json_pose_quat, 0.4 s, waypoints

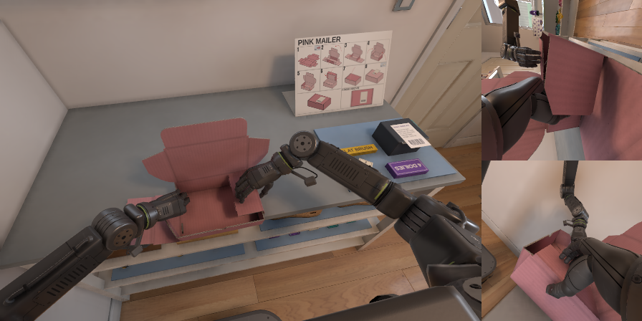R 432 -110 76, -5 30 -95, -19 93 30, 52, tips 13 7 105, 18 72 105, 3 72 105, -10 71 102, -23 73 92. L 474 97 41, 69 -10 -72, 3 99 -10, 0, tips 13 -34 104, 17 -43 106, 4 -44 105, -10 -44 102, -23 -39 91. Base. Head -11 50. Camera 126 -16 622, 62 -13 -77, -20 -98 0
{"right": {"position": [0.432, -0.110, 0.076], "rotation": [0.008, 0.095, -0.984, -0.153], "gripper": 0.052, "thumb": [0.013, 0.007, 0.105], "index": [0.018, 0.072, 0.105], "middle": [0.003, 0.072, 0.105], "ring": [-0.010, 0.071, 0.102], "little": [-0.023, 0.073, 0.092]}, "left": {"position": [0.474, 0.097, 0.041], "rotation": [0.372, -0.003, 0.927, -0.054], "gripper": 0.000, "thumb": [0.013, -0.034, 0.104], "index": [0.017, -0.043, 0.106], "middle": [0.004, -0.044, 0.105], "ring": [-0.010, -0.044, 0.102], "little": [-0.023, -0.039, 0.091]}, "base": [0.000, 0.000, 0.000], "head": [-0.200, 0.880]}

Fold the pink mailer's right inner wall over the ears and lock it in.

{"right": {"position": [0.429, -0.112, 0.075], "rotation": [0.007, 0.065, -0.993, -0.100], "gripper": 0.056, "thumb": [0.012, 0.005, 0.105], "index": [0.017, 0.073, 0.105], "middle": [0.004, 0.074, 0.106], "ring": [-0.010, 0.074, 0.102], "little": [-0.023, 0.075, 0.092]}, "left": {"position": [0.474, 0.097, 0.037], "rotation": [0.370, -0.003, 0.927, -0.054], "thumb": [0.020, -0.061, 0.090], "index": [0.015, -0.019, 0.093], "middle": [0.004, -0.037, 0.102], "ring": [-0.010, -0.041, 0.101], "little": [-0.022, -0.039, 0.091]}}
